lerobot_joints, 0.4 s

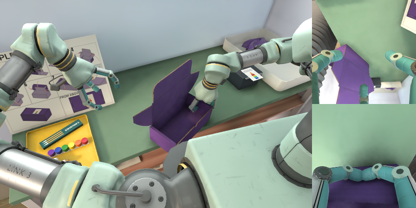R joints 92 31 -103 116 -129 88 69, 462 -95 32, 16 6 -98, -98 14 -15, 5, tips 0 -9 130, 6 0 129, -13 11 132. L joints 91 63 -74 102 -99 106 41, 462 274 202, 1 -47 -88, 85 47 -24, 85, tips 0 50 147, 44 -25 146, -44 -26 147. Torso joints 316. Base. Camera -54 230 665, 67 -18 -73, -26 -97 0
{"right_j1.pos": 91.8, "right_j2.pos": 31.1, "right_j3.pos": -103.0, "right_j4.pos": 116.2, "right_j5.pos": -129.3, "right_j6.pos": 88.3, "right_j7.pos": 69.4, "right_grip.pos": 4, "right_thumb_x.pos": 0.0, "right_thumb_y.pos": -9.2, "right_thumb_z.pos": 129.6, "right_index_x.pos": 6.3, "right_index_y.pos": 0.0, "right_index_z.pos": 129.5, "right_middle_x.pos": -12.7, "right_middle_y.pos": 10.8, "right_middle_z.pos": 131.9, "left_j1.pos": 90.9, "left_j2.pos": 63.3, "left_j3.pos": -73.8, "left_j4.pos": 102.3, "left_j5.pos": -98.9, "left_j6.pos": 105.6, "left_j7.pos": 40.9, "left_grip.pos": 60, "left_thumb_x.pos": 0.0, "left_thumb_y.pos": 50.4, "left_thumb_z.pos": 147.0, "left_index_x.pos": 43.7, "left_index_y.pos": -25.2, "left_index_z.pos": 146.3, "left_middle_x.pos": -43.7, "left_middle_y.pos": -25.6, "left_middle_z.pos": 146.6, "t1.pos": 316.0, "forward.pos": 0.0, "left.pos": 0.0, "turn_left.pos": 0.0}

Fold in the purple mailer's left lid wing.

{"right_j1.pos": 91.1, "right_j2.pos": 31.4, "right_j3.pos": -101.8, "right_j4.pos": 114.3, "right_j5.pos": -130.9, "right_j6.pos": 91.1, "right_j7.pos": 77.9, "right_grip.pos": 0, "right_thumb_x.pos": 0.0, "right_thumb_y.pos": 1.3, "right_thumb_z.pos": 122.5, "right_index_x.pos": -9.9, "right_index_y.pos": -5.5, "right_index_z.pos": 116.2, "right_middle_x.pos": 4.4, "right_middle_y.pos": -3.0, "right_middle_z.pos": 116.0, "left_j1.pos": 90.9, "left_j2.pos": 63.3, "left_j3.pos": -73.8, "left_j4.pos": 102.3, "left_j5.pos": -98.9, "left_j6.pos": 105.6, "left_j7.pos": 40.9, "left_grip.pos": 60, "left_thumb_x.pos": 0.0, "left_thumb_y.pos": 50.3, "left_thumb_z.pos": 147.0, "left_index_x.pos": 43.9, "left_index_y.pos": -25.5, "left_index_z.pos": 146.3, "left_middle_x.pos": -43.4, "left_middle_y.pos": -25.7, "left_middle_z.pos": 146.6, "t1.pos": 316.0, "forward.pos": 0.0, "left.pos": 0.0, "turn_left.pos": 0.0}
